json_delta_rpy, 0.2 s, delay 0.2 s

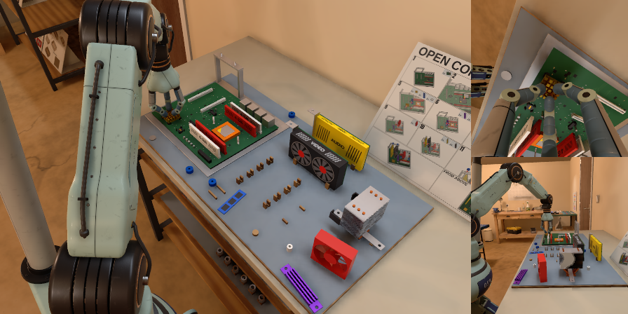R 338 462 53, 0 0 -100, 100 3 0, 14, tips 0 -15 146, 14 7 146, -13 7 146. Base. Camera -29 -344 726, 42 56 -71, 78 -63 -4

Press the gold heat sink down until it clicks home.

{"arm": {"position": {"x": 0.1, "y": 0.0, "z": -3.5}, "grip": 0.11}}
